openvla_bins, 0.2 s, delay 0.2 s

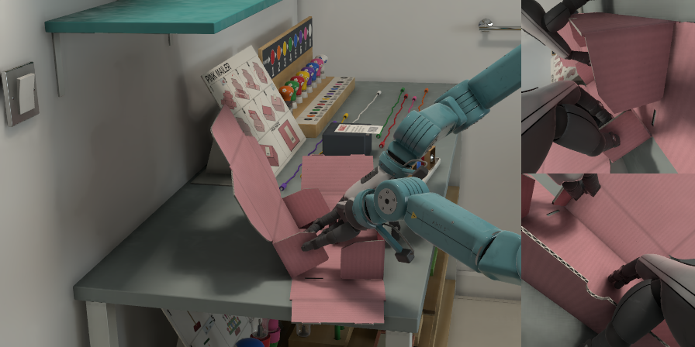R 204 121 1676, 9 95 30, -99 5 15, 96, tips 16 -8 123, 21 106 124, 4 106 125. L 87 126 1527, -80 55 25, -8 32 -95, 0, tips 12 -41 124, 21 -53 125, 4 -53 125. Base. Camera 653, -3 -95 -30

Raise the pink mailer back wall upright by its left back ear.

128 128 128 128 128 128 254 128 128 128 128 128 128 129 128 127 139 133 126 127 115 124 1 128 128 128 128 128 128 128 128 128 128 128 128
